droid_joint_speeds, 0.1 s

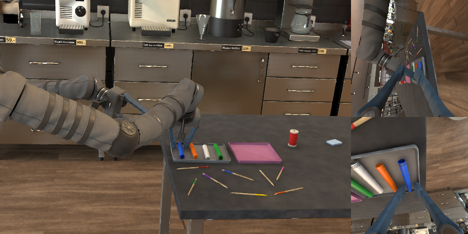R joints 60 23 -48 62 93 -88 -7, 729 -139 22, 27 42 -87, -84 54 0, 24. L joints 43 22 -53 94 79 -38 -105, 616 -104 107, 42 -86 -28, -8 27 -96, 29. Camera -271 -1370 699, 58 74 -35, 80 -60 7

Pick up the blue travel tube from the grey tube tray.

[0.00, 0.01, 0.00, 0.00, 0.01, 0.00, -0.01, 0.80, 0.00, 0.00, 0.00, 0.00, 0.00, 0.00, 0.00, 0.76]
